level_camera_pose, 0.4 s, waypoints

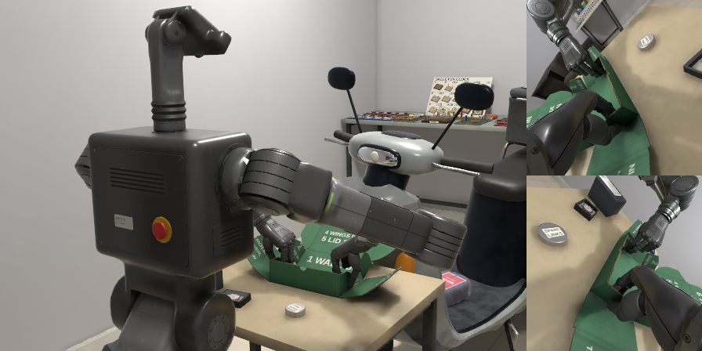R 188 602 1398, 4 100 7, -82 -1 57, 0, tips 14 38 124, 23 52 125, 6 53 126, -11 43 56, -22 42 51. L 20 604 1517, 5 100 6, -82 0 57, 0, tips 14 -41 123, 24 -52 125, 7 -52 126, -10 -43 56, -22 -42 51. Base. Camera 1407, -1 22 98, 100 4 0
R547651599504600507418499557000t500500500i500500500m500500500r500500500l500500500 L505651629505600506418500557000t500500500i500500500m500500500r500500500l500500500 B500500500

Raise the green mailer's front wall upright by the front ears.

R547650600504600507418499557008t501493499i500507499m501508499r500500502l501499501 L505652629505600507418500557000t508466481i495518491m497521486
